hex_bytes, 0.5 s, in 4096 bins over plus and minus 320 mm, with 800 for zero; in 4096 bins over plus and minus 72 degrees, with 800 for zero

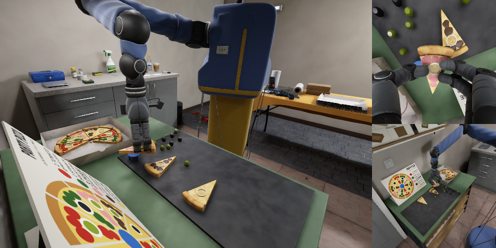R -148 316 515, 1 100 -4, 33 -4 -94, 18, tips 0 -21 158, 15 19 159, -15 19 160. Base. Camera 394, 1 41 91, 100 -2 0

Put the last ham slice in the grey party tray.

64560C7F88007F0A53FB8800800800800800800800800800800800800
